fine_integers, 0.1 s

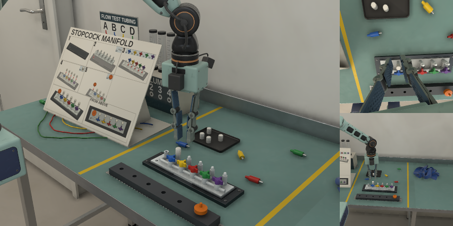R 482 -175 89, 0 0 -100, 20 -98 0, 22. Base. Camera -179 -740 520, 67 62 -40, 68 -73 -1
48168,-17477,8893,31249,3093,-78,2203,0,0,0

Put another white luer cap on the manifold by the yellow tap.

51938,-16991,8493,29698,10170,-71,2504,3,-1,0
